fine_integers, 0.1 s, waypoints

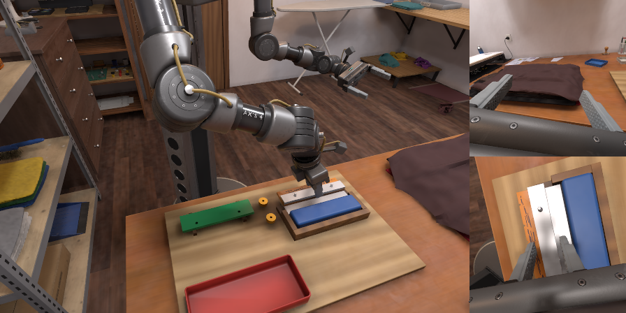R 489 -147 819, 22 28 -93, 77 -63 -1, 39. L 529 295 968, 93 -36 -7, -36 -86 -37, 110. Base. Camera 580 -706 1364, -42 65 -64, 84 54 0
48930,-14669,81907,-26594,-12579,-4852,3884,52907,29543,96808,-21375,8418,-21408,11000,0,0,0

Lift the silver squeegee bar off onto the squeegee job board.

49054,-14475,81193,-26579,-12659,-4870,3884,52920,29553,96820,-21369,8419,-21414,11000,97,0,4
